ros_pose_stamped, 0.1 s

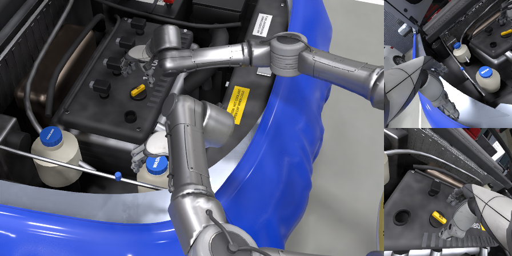R 875 -392 903, 1 0 -100, 94 -34 1, 78, tips 11 5 134, 25 100 135, 7 100 135, -11 96 132. L 643 24 1065, 0 0 -100, -100 0 0, 104, tips 9 10 133, 25 -112 135, 6 -113 135, -11 -113 131. Camera 399 683 2029, 17 -63 -76, -96 -28 1
right_pose: {position: {x: 0.8747, y: -0.3924, z: 0.9028}, orientation: {x: 0.820, y: 0.573, z: 0.002, w: 0.002}}
right_gripper: {position: 0.0784}
right_thumb: {thumb_x: 0.0111, thumb_y: 0.0051, thumb_z: 0.1340}
right_index: {index_x: 0.0248, index_y: 0.0997, index_z: 0.1355}
right_middle: {middle_x: 0.0068, middle_y: 0.0997, middle_z: 0.1354}
right_ring: {ring_x: -0.0113, ring_y: 0.0964, ring_z: 0.1316}
left_pose: {position: {x: 0.6429, y: 0.0241, z: 1.0652}, orientation: {x: 0.707, y: -0.707, z: -0.002, w: 0.001}}
left_gripper: {position: 0.1037}
left_thumb: {thumb_x: 0.0088, thumb_y: 0.0099, thumb_z: 0.1331}
left_index: {index_x: 0.0249, index_y: -0.1125, index_z: 0.1348}
left_middle: {middle_x: 0.0065, middle_y: -0.1126, middle_z: 0.1353}
left_ring: {ring_x: -0.0114, ring_y: -0.1132, ring_z: 0.1313}

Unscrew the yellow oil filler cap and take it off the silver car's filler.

right_pose: {position: {x: 0.8566, y: -0.3887, z: 0.9394}, orientation: {x: 0.819, y: 0.573, z: 0.001, w: -0.001}}
right_gripper: {position: 0.0814}
right_thumb: {thumb_x: 0.0103, thumb_y: 0.0024, thumb_z: 0.1340}
right_index: {index_x: 0.0248, index_y: 0.1007, index_z: 0.1355}
right_middle: {middle_x: 0.0058, middle_y: 0.0997, middle_z: 0.1354}
right_ring: {ring_x: -0.0112, ring_y: 0.0988, ring_z: 0.1315}
left_pose: {position: {x: 0.6430, y: 0.0239, z: 1.0652}, orientation: {x: 0.707, y: -0.707, z: -0.001, w: 0.000}}
